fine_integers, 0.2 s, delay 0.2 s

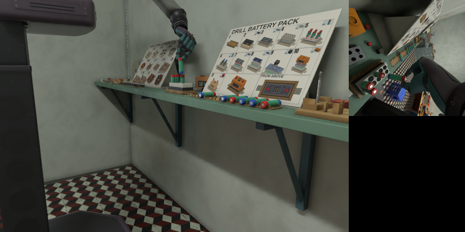R 503 0 951, -53 -11 -84, 26 -96 -4, 5, tips 16 33 124, 15 61 126, 7 45 62, -10 43 56, -22 42 51. Base. Camera -60 -867 907, 51 84 -19, 85 -52 0
50307,11,95124,29489,4124,-8762,460,1647,3318,12402,1542,6075,12552,667,4482,6215,-1017,4260,5592,-2208,4161,5089,0,0,0

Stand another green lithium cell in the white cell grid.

50604,2179,95237,28322,3830,-9846,0,1737,4756,11924,1813,4571,12015,664,4488,6214,-1063,4207,5634,-2170,4168,5103,1,3,0
